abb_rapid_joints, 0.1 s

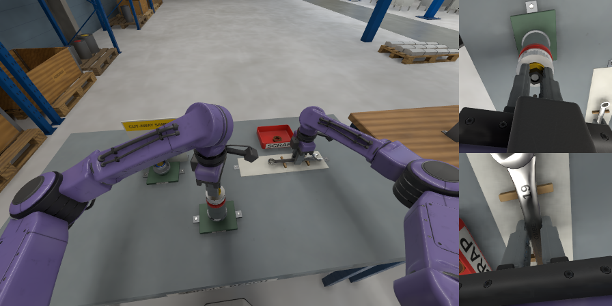R joints 88 46 83 66 -58 -97 -40, 612 -352 19, 0 0 -100, -100 1 0, 19. L joints 84 18 111 104 -36 -142 -148, 408 -3 174, 0 0 -100, 95 -31 0, 18. Torso joints 737. Base. Head -7 46. Camera 129 -10 594, 69 -8 -72, -12 -99 0
T_ROB_R: MoveAbsJ [87.6,46.2,82.6,66.0,-58.4,-97.0,-40.3], vmax, fine, tool0;
T_ROB_R: g_MoveTo 19.1;
T_ROB_L: MoveAbsJ [83.7,17.9,110.6,104.4,-36.1,-141.6,-147.7], vmax, fine, tool0;
T_ROB_L: g_MoveTo 17.9;
Set_torso [736.6];
Set_base [0.0,0.0,0.0];
Set_head [-6.9,45.9];

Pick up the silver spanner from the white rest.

T_ROB_R: MoveAbsJ [87.5,45.9,82.6,65.4,-58.3,-97.1,-40.5], vmax, fine, tool0;
T_ROB_R: g_MoveTo 0.0;
T_ROB_L: MoveAbsJ [83.6,17.6,110.7,104.3,-36.0,-141.9,-148.3], vmax, fine, tool0;
T_ROB_L: g_MoveTo 0.0;
